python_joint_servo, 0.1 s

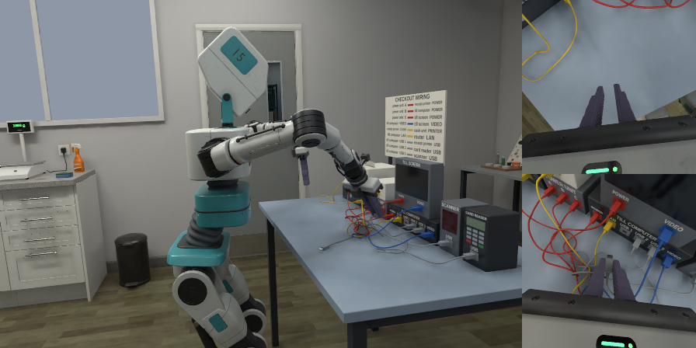R joints 110 29 -123 97 -100 34 42, 597 -59 88, 49 35 -80, 58 -81 0, 16. L joints 122 72 -111 122 100 -88 -144, 389 313 144, 10 -3 -99, -21 -98 0, 22. Torso joints 323. Base. Camera 192 -1325 444, -1 99 -15, 100 0 -5
right.servo_j([1.921, 0.506, -2.148, 1.699, -1.747, 0.601, 0.729])
right.gripper.move(0.016)
left.servo_j([2.125, 1.259, -1.936, 2.130, 1.738, -1.538, -2.505])
left.gripper.move(0.022)
torso.move(0.323)
base.move(0.000, 0.000, 0.000)

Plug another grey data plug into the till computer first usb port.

right.servo_j([1.865, 0.335, -2.131, 1.565, -1.907, 0.721, 1.119])
right.gripper.move(0.000)
left.servo_j([2.125, 1.260, -1.936, 2.129, 1.739, -1.538, -2.506])
